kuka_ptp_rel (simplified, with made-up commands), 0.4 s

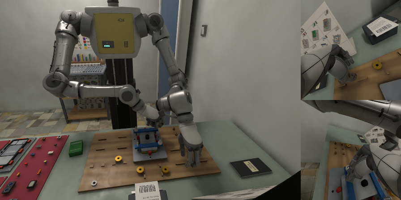R joints 45 15 -77 97 35 -48 35, 470 185 74, -17 15 -97, 50 87 5, 3, tips 17 37 122, 19 64 124, 7 47 70, -11 46 63. L joints 24 23 -26 87 7 -70 43, 694 268 75, 0 0 -100, -98 -17 0, 35, tips 14 -25 134, 25 -75 136, 7 -76 135, -11 -44 71. Torso joints 841. Base. Camera 1088 63 544, -88 14 -45, 15 99 1

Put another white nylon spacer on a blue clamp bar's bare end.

R: PTP_REL {A1 -0.53, A2 -0.18, A3 -0.27, A4 -0.87, A5 -0.29, A6 0.78, A7 -0.42}
R: GRIP(0.2)
R: SET_thumb({thumb_x 0.0, thumb_y -4.0, thumb_z 1.6})
R: SET_index({index_x -0.9, index_y 4.4, index_z 2.3})
L: GRIP(35.3)
